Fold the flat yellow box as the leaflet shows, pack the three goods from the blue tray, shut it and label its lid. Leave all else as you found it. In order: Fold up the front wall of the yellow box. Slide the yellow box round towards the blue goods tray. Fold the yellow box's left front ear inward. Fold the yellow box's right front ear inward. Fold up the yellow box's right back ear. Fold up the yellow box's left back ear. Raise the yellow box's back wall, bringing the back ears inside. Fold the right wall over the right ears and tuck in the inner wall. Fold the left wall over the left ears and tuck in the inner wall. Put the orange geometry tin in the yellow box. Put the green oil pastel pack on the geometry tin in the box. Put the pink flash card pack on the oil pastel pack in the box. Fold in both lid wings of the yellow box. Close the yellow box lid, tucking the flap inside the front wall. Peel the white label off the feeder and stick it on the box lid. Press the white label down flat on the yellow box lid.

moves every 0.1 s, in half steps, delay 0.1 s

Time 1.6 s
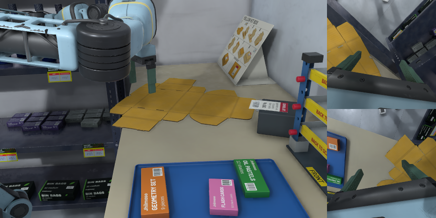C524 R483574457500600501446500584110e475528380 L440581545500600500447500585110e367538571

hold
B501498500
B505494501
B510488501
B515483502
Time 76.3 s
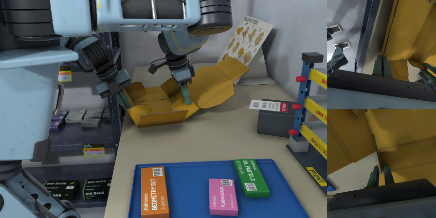C524 R519597480520598504482500598008e526516408 L469601477538592505591462514003e408559540

hold
L500506502502504502527
hold
R500500500
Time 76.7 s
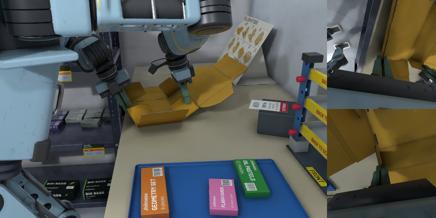C524 R519597480520598503482500598002e526516408 L469602477538593505591462514012e408559540

hold
L498498500
L492480499
L484460499500500502500
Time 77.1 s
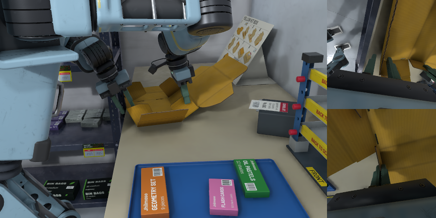C524 R519597480520598504482500598002e526516408 L469602478537593506592463513030e408559540

L479438503499500508500
L482428511498498512500
L500446538498498514500
R498500498500500498500 L521474566497498516540
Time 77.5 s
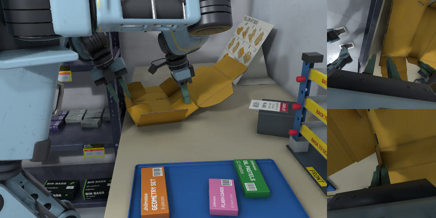C524 R519597480520598504482500598002e526516408 L465590478533594505593467514030e411555542

R493500495502500488500 L535490581497498516540
R488500490504500476500 L537498583498498514540
R483500491505500470500 L536500585498498514540
R483502493505500468500 L537500583498498514540
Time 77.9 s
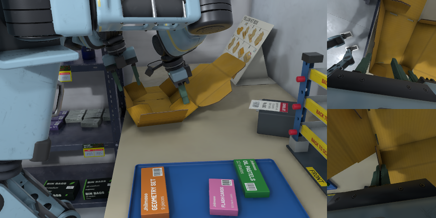C524 R517597479529596506482499598002e526515408 L471586495522598504596478516064e408547549

R482504497505500468500 L539500584498498514531
R480506497503500470500 L539500584498500514500
R480508497503498470500 L539500584498500514500
R480508497505498470500e477510539 L537500581498498514500
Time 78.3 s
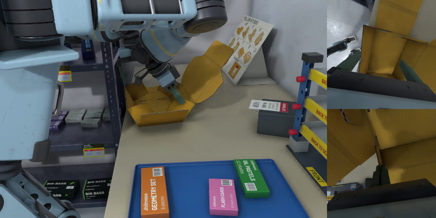C524 R514596477551585509483500598002e523515414 L479586513511599502598489517109e407542551

R480510497505500470500e475512542 L531500568498498514500
R482510497504500474500 L524498551498498512500
R488510498502498486500 L513500529
hold
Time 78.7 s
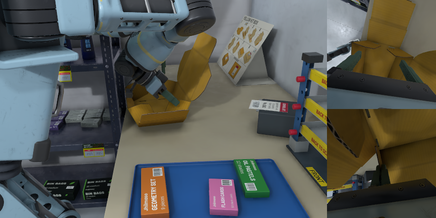C524 R510597477570570513482499598002e518517423 L486586528500600500598500518109e412538551

R498508500500500502500
L500502500
hold
hold
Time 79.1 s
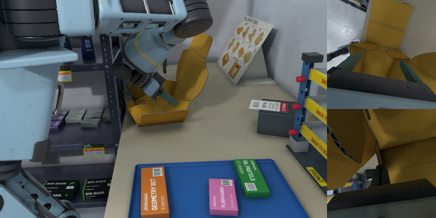C524 R509597477572569514482499598002e517518424 L487586529500600500598500518109e413538551

hold
L502520502500502502500
L503538507
L501540504500502500500
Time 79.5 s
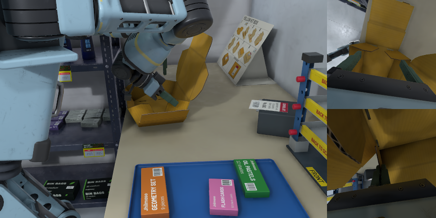C524 R509597477572569514482499598002e517518424 L487589529499600500598501517109e413538551

R500506500499500504538 L500528502
L500514500
hold
hold
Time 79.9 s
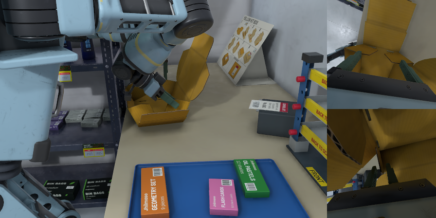C524 R509598477571570513482499598033e518518424 L487593530500600500599500517109e412541550

hold
hold
R496498499 L498510500500500502494
R482484497
R466466496 L496512499500500502481
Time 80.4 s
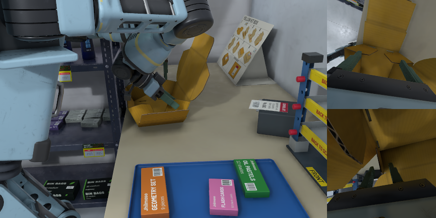C524 R509597476570570513482499598040e518518424 L488593530500600500599500517103e412541550

R456456495 L496514499
R455456490500500502500e494476511 L498512502500500502485
R475462480500498514500 L498514502
R497470467499498528460 L498512500500500502485
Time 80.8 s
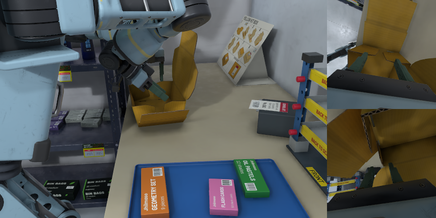C524 R500588474569571514481499598040e517515426 L487594530500600500599500517075e412541550

R512482451500498536500 L498516500
R514490440500498538500 L500514500500500500487
R513494435500498538500e545482386 L498516500
R511496433502496537500e536484380 L498514500500500502490
